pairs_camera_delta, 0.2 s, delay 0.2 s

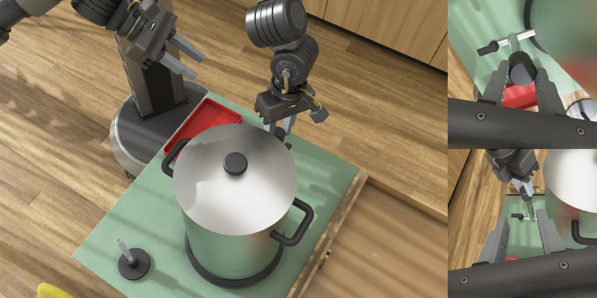R -58 -162 874, 79 50 36, -31 82 -47, 35. L 116 -37 976, -5 60 80, -89 33 -31, 34. Camera 1108, -2 -50 -86

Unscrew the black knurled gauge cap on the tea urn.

R: position x=+0 y=+0 z=+0 | L: position x=-1 y=+1 z=+0 rotation rx=-0.4 ry=-0.8 rz=+0.4 grip=+10
